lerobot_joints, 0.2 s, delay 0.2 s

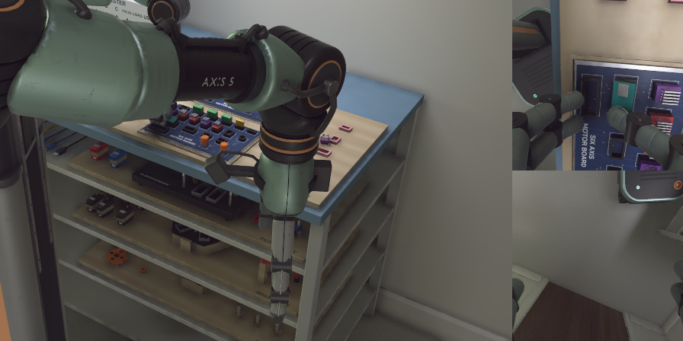R joints -24 88 132 71 -74 -46, 324 -372 1069, 0 0 -100, 0 100 0, 126, tips 0 -75 146, 12 74 147, -12 74 147. L joints -55 42 116 35 -57 -103, 117 354 837, -5 -9 -99, 48 87 -10, 20, tips 0 17 143, 12 -20 147, -12 -19 146. Torso joints 877. Base. Camera 266 -969 1584, 4 83 -55, 100 0 6
{"right_j1.pos": -24.4, "right_j2.pos": 87.5, "right_j3.pos": 132.2, "right_j4.pos": 71.4, "right_j5.pos": -73.7, "right_j6.pos": -45.7, "right_grip.pos": 100, "right_thumb_x.pos": 0.0, "right_thumb_y.pos": -74.9, "right_thumb_z.pos": 145.6, "right_index_x.pos": 11.5, "right_index_y.pos": 73.6, "right_index_z.pos": 146.7, "right_middle_x.pos": -11.5, "right_middle_y.pos": 73.6, "right_middle_z.pos": 146.7, "left_j1.pos": -54.9, "left_j2.pos": 42.1, "left_j3.pos": 115.5, "left_j4.pos": 35.0, "left_j5.pos": -57.3, "left_j6.pos": -102.8, "left_grip.pos": 16, "left_thumb_x.pos": 0.0, "left_thumb_y.pos": 17.0, "left_thumb_z.pos": 142.7, "left_index_x.pos": 11.5, "left_index_y.pos": -20.2, "left_index_z.pos": 146.9, "left_middle_x.pos": -11.5, "left_middle_y.pos": -19.5, "left_middle_z.pos": 146.3, "t1.pos": 877.4, "forward.pos": 0.0, "left.pos": 0.0, "turn_left.pos": 0.0}

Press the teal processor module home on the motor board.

{"right_j1.pos": -20.1, "right_j2.pos": 79.2, "right_j3.pos": 132.3, "right_j4.pos": 68.6, "right_j5.pos": -82.4, "right_j6.pos": -48.2, "right_grip.pos": 100, "right_thumb_x.pos": 0.0, "right_thumb_y.pos": -74.9, "right_thumb_z.pos": 145.6, "right_index_x.pos": 11.5, "right_index_y.pos": 73.6, "right_index_z.pos": 146.8, "right_middle_x.pos": -11.5, "right_middle_y.pos": 73.6, "right_middle_z.pos": 146.8, "left_j1.pos": -54.0, "left_j2.pos": 41.6, "left_j3.pos": 113.9, "left_j4.pos": 36.0, "left_j5.pos": -57.1, "left_j6.pos": -104.5, "left_grip.pos": 39, "left_thumb_x.pos": 0.0, "left_thumb_y.pos": 47.1, "left_thumb_z.pos": 149.3, "left_index_x.pos": 11.5, "left_index_y.pos": -20.1, "left_index_z.pos": 147.0, "left_middle_x.pos": -11.5, "left_middle_y.pos": -20.0, "left_middle_z.pos": 146.3, "t1.pos": 876.0, "forward.pos": 0.0, "left.pos": 0.0, "turn_left.pos": 0.0}
